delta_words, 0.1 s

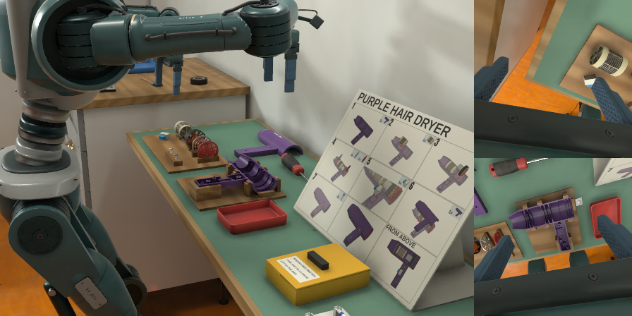R 95 285 1303, 0 100 0, 34 0 -94, 110. L -217 404 1778, -8 100 2, 54 6 -84, 110. Base. Camera 543, 0 34 94, 100 0 0

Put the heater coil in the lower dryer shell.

R right 0 L right 19 down 35 near 37 tipnear 1 cw 4 tipright 1 B500500500
